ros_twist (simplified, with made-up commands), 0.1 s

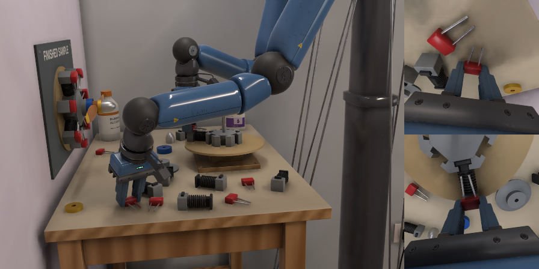R 433 -12 102, 0 0 -100, 43 90 0, 30. L 603 297 18, 20 -35 -91, 86 50 0, 29. Base. Camera 526 1234 396, -10 -96 -25, -99 11 -4

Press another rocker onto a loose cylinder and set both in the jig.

right_twist: {linear: {x: 0.000, y: 0.000, z: 0.005}, angular: {x: 0.00, y: 0.00, z: 0.00}}
right_gripper: {position: 0.041}
left_twist: {linear: {x: 0.000, y: 0.000, z: 0.000}, angular: {x: 0.00, y: 0.00, z: 0.00}}
left_gripper: {position: 0.000}
cmd_vel: {linear: {x: 0.000, y: 0.000}, angular: {z: 0.00}}
